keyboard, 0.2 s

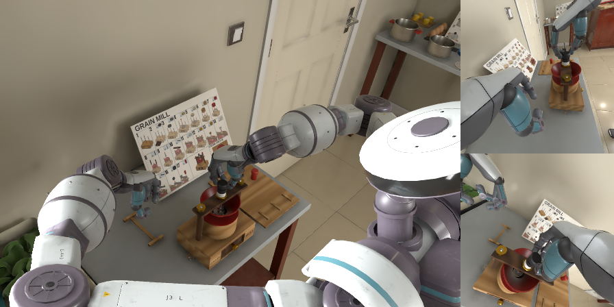R 83 961 981, 0 100 0, -69 0 73, 16, tips 12 41 151, 35 81 154, 8 74 152. L -128 988 879, 29 95 -9, -27 0 -96, 14, tips 24 -34 133, 26 -83 135, 9 -54 93. Base. Camera 1992, 7 65 76, 99 -11 0

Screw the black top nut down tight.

R> a1 e7 x16
